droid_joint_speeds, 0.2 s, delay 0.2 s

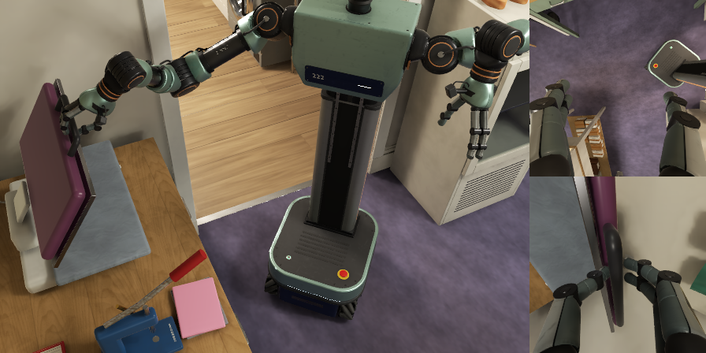R joints 36 48 98 10 -104 36, 561 -613 408, 37 -62 -69, 50 -50 71, 17, tips 0 -18 146, 12 16 147, -12 16 147. L joints 34 114 137 -58 84 -105, 328 323 487, 25 -6 -97, -82 -54 -18, 126, tips 0 75 145, 12 -74 147, -12 -74 147. Torso joints 741. Camera 1322 197 1301, -64 -23 -73, -35 94 1

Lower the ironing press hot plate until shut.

[-0.09, 0.03, 0.08, 0.04, -0.01, 0.07, 1.00, 0.000, 0.055, -0.026, 0.000, -0.043, -0.018, 0.000, -0.044, -0.017, 0.02, -0.04, 0.00, -0.01, 0.04, 0.02, 0.00, 0.000, 0.000, 0.000, 0.000, 0.000, 0.000, 0.000, 0.000, 0.000, 0.000]
